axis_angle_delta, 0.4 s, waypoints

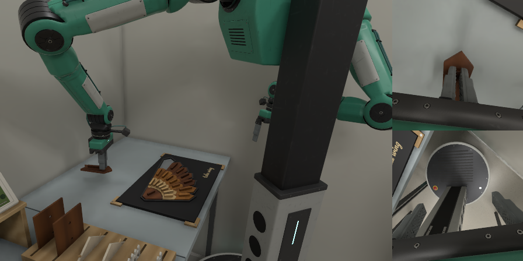R 177 -132 179, -3 15 -99, 12 -98 -16, 110. L 309 518 73, 0 1 -100, -90 44 0, 7. Base. Camera -623 543 561, 86 -38 -34, -38 -92 7

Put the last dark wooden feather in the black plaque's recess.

right position: 0.0 0.0 0.0; rotation: 1.00 -0.05 -0.04 0.1
left position: 2.7 -10.5 -0.1; rotation: 0.00 0.01 1.00 30.6; gripper: 0.6
base: 0.0 0.0 0.0
